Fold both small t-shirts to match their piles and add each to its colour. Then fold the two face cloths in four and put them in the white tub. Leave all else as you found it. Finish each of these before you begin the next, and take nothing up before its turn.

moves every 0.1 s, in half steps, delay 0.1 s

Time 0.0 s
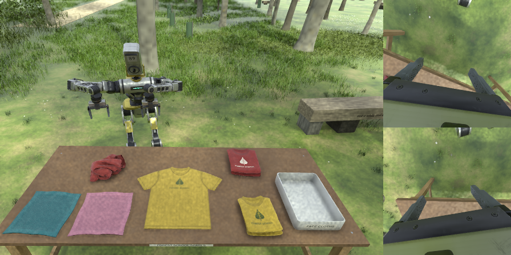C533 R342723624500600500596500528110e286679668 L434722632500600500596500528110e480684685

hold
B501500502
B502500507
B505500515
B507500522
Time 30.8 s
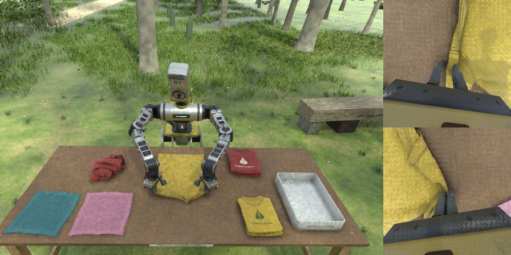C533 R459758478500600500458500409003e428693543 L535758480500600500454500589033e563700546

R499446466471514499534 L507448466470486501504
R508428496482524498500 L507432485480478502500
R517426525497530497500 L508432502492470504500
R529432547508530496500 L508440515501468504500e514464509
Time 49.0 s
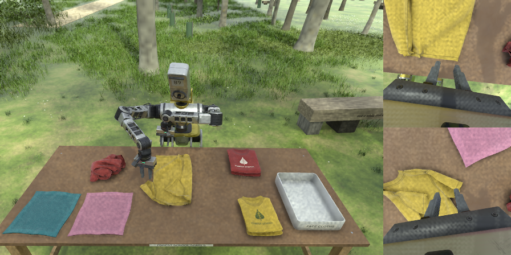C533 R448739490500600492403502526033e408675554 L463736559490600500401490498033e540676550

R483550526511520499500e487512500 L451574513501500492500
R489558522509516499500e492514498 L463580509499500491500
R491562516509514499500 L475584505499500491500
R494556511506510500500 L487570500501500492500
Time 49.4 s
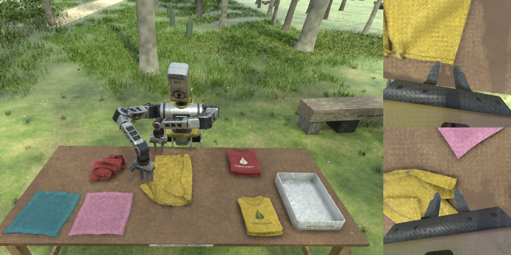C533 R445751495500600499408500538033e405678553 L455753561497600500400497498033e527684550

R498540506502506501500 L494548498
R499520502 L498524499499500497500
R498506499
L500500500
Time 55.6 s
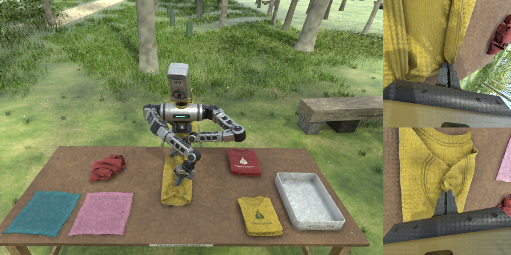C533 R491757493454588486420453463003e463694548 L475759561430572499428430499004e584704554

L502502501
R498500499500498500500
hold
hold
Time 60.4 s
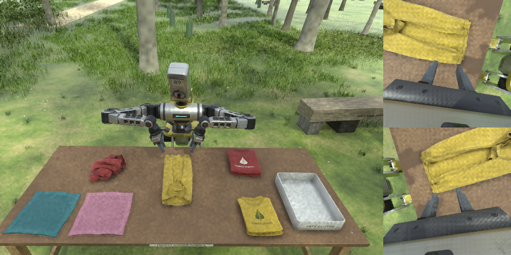C533 R467735551534594500502500400046e379689571 L510735552465594500498500600045e599691567

hold
hold
hold
hold
R504502482499500502495
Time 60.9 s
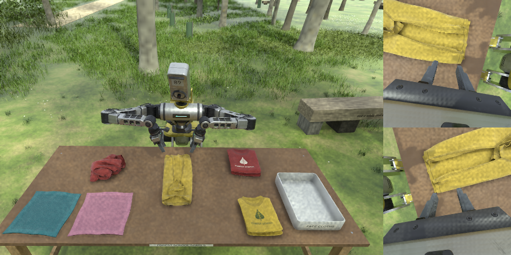C533 R467735551535594501502500400046e379689571 L510735552466594500498500600045e599691567

R507502460499500504487
R509504440498502508500
R511504428497504510492
R513508422497504510500
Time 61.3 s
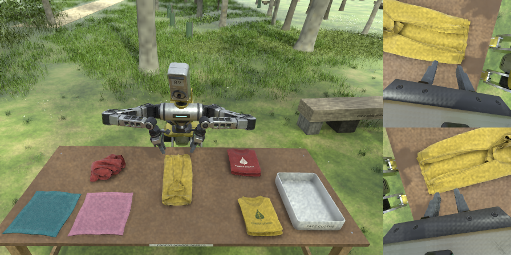C533 R469735540530595499500499400025e385688565 L510735552466594500498500600045e599691567

R516510419497504510495e543492464
R517512421497506510500e550488464
R519514422495506509496
R521518425494506511500
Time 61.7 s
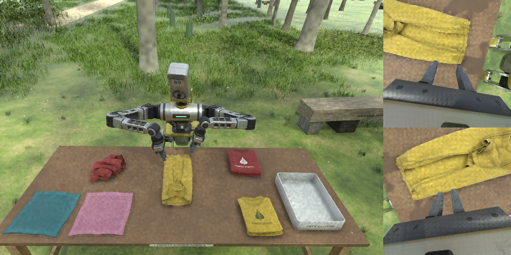C533 R472738525524597497497498400016e395687557 L510735552466594500498500600045e599691567

R522522425496508511500
R524526428496510511500
R523532430497510510500
R523542436495510509500
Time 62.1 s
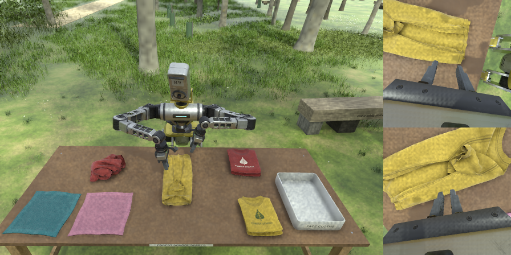C533 R477744507515599493491495401016e408688549 L510735552466594500498500600045e599691567

R525550443495512509497
R531556456496510511500
R540556467496506511500
R556542478497502510500
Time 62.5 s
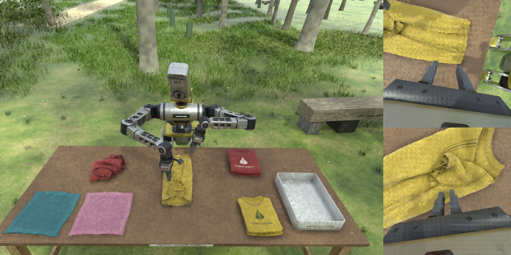C533 R484755497507599490485491401013e421693544 L510735552466594500498500600045e599691567

R568528485498502506500
R576512485
R577502483499500497500
R571486483500498494500
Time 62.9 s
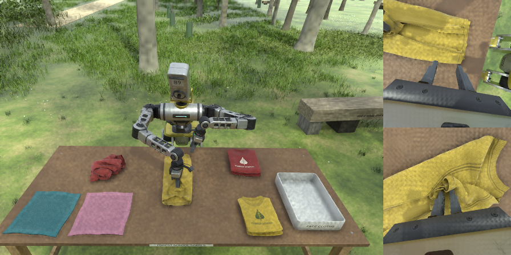C533 R497759494504599490484491402013e439696542 L510735552466594500498500600045e599691567

R561470486499498489503
R534450499500498487500
R504434512501498485504
R479434527502496488500
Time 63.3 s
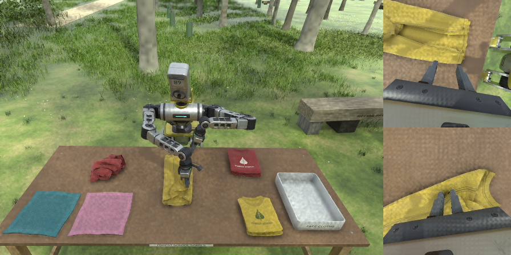C533 R507749493513599490485492401020e443694543 L510735552466594500498500600045e599691567

R464442539503494490504
R458452550503492490500
R455460555503492490505e414476512
R453470558504492493500e419482516
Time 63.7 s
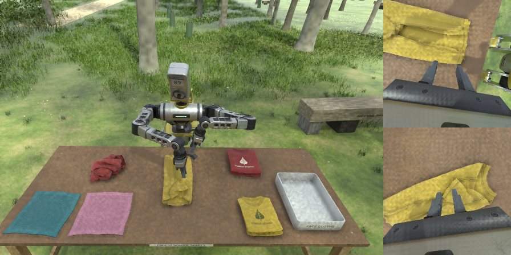C533 R498738503520598493490495401029e426688544 L510735552465594500498500600045e599691567

R453478560504492493504e422488519
R454488563504494493500
R453496565504494493503
R455500567504494493500
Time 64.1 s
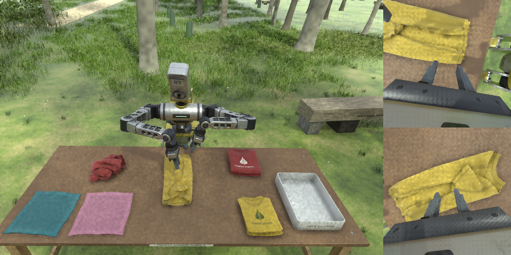C533 R490735514525597495494497400036e409687549 L510735552465594500498500600045e599691567

R456502570502494492504
R458502570502494494500
R459502568504494495500
R459502568504496495500
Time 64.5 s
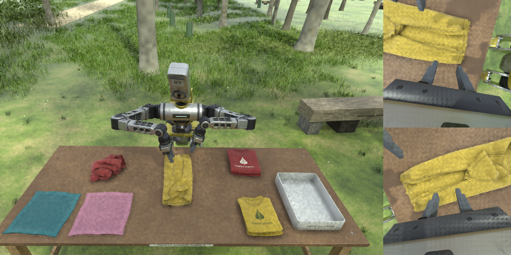C533 R480735531531595498499499400040e395689556 L510735552465594500498500600045e599691567

R460504569501496496505
R462504572501496496500e450502543
R463504568503496497500
R469504555
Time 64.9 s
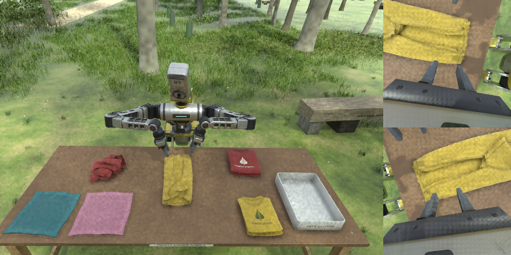C533 R472736544533594499501499400045e384690566 L510735552465594500498500600045e599691567

R479504537502498501500
R492502518500498500500
R498500506
hold
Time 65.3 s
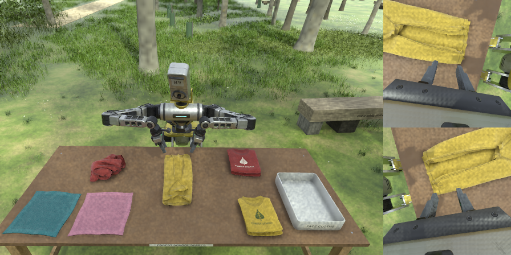C533 R469736551534594500502500400045e380691569 L510735552465594500498500600045e599691567

hold
R503518522 L489522526498500499500
R505540544498500499500 L477544549496498499500
R505554550496502499500 L474560553494498498500e487508483
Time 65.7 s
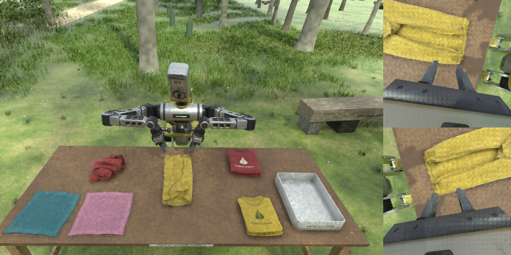C533 R469740555534594500502499400045e380692569 L508740557466594498497501600045e598692566

R508562540496502501500 L479568544494498500500e485516482
R510572528496500501500 L485574533496500501500e485528482
R509572518496500499500 L489574522496500501500e487534483
R506548508498500499500 L492548510
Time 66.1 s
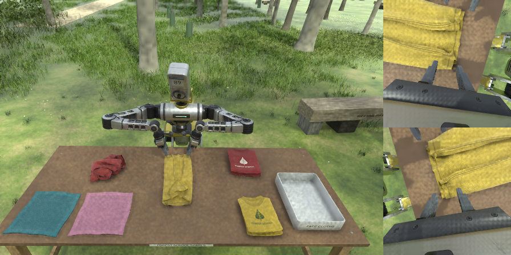C533 R471756562534594497501496400045e380698568 L504756564466594494497505600045e595697562

L499516504
hold
hold
hold
hold
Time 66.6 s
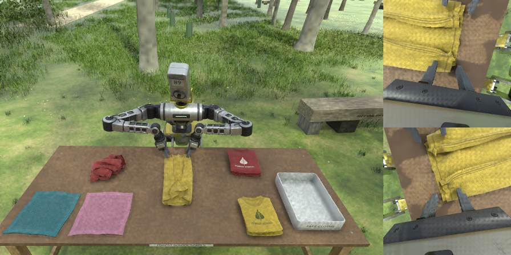C533 R471757562534594496502496400045e381699567 L504757565466594494497505600045e594698562

R500502500 L500500500
R502504501 L498502499
R502506501 L498504499
R502506501 L498504499
R503504499 L498504499
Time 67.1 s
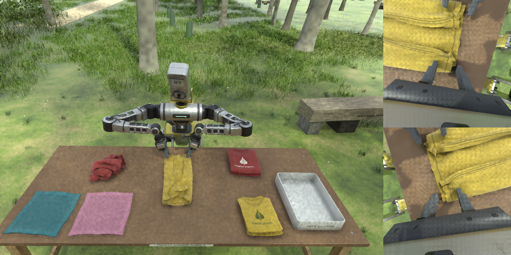C533 R472758562534594497501496400045e381699566 L504758564466594494497506600045e594699561

R503504499 L497504501
R502506501 L499504502
R502506501 L500504500
R502506501 L498506499
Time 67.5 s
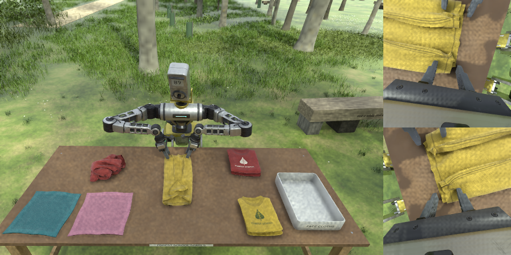C533 R472759562534594497502496400045e382700566 L504758565466594494497505600045e594699561

R503506499 L498506499
R503506499 L498504499500500500497
R502506501 L498504499
R500506500 L498504499
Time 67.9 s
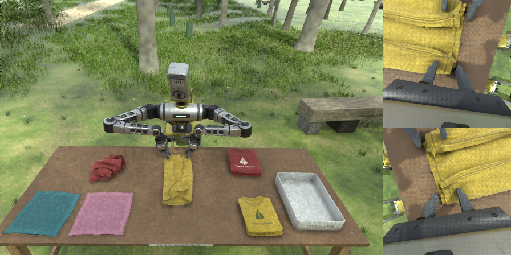C533 R473760562534594496502496400045e382701565 L503759564466594494497505600042e593700561

R500506500 L498504499
R501504498498500499491 L499504497500500500492
R502502494 L499504496
R502502494500500500490 L498506493500500500492
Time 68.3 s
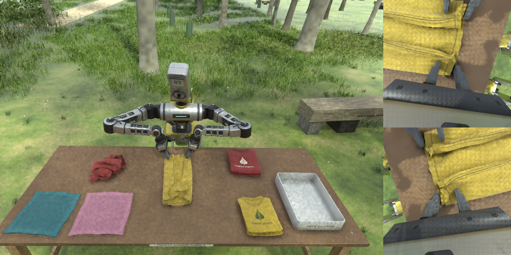C533 R473761562534594496502495400036e382701565 L503760564466594494497505600034e593701560

R501502492502500501490 L499506491
R501502492502500501492 L499502491500500500493
R501504492 L501502492
R501504492500500500492 L501502492500500500492
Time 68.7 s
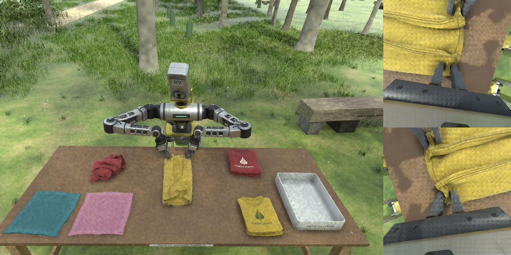C533 R473761560534594496502495400019e383701565 L503761562466594494497505600019e593701560

R501504492 L501504492
R501506492500500500494 L499504491500500500495
R501504490500500500494 L499504489500500500495
R501504490 L501504492
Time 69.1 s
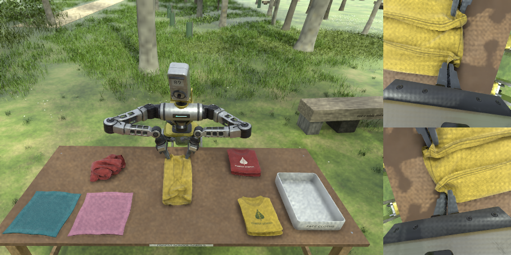C533 R473761558534594496502495400005e383701565 L503761560466594493497506600003e593701560

hold
L501506498
R499506497500500500490
L501506498
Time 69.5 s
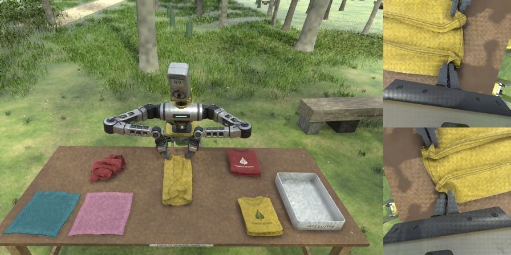C533 R473761558535594496502495400004e383701565 L503761560466594493497506600003e593701560

hold
hold
R499490497 L501490496
R500474494501502503500 L502474494
R502454488 L502456488501500498500
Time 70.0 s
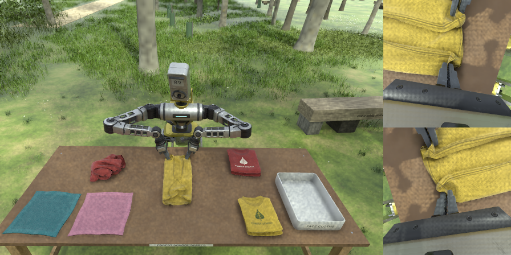C533 R473758557534594496501495400004e383700565 L503758559466594494497506600003e593700561

R501442484 L503442484503500499500
R501438477 L503438478
R502440473502500501500 L503440472502500501500
R502444467 L502444467
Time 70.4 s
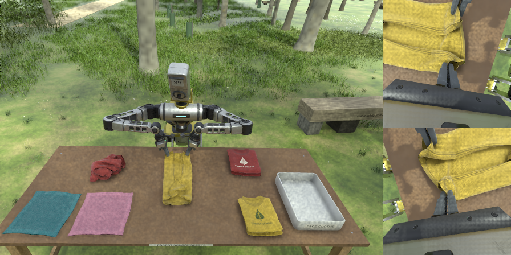C533 R473747553534594496501495400004e383694565 L503747556466594495497504600003e594694562

R502450463503500499500 L502448463502500501500
R502462467503500499500 L500462468
R502476475 L501476477
R502488488 L500488487
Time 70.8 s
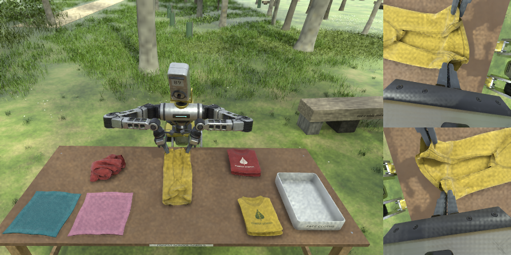C533 R474737546534594498501497400004e385692564 L504737548466594496497503600003e593691562

R501496496
hold
hold
hold
R499488489e504490499 L502488488
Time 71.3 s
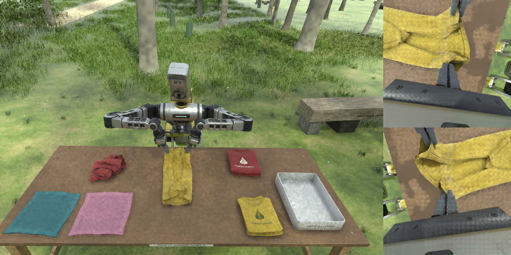C533 R474737545534594498501497400004e385691563 L504737548466594496497503600003e593691562

R501474477502498501500e508484496 L504474476503500499500
R502462463 L504462461
R504456451502498501500 L504458451502502501500e489482496
R504460442503498499500 L505460441504502501500
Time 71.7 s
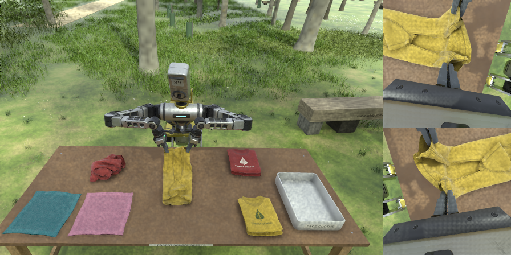C533 R474730538534594499502498400004e388688562 L504730540466594497497502600003e591688561

R504470436504500499500 L507470435504502501500
R503482432506500500500 L504482430506502500500
R504490430506498500500 L504492430506500500500
R504496430508498501500 L505496428508500501500
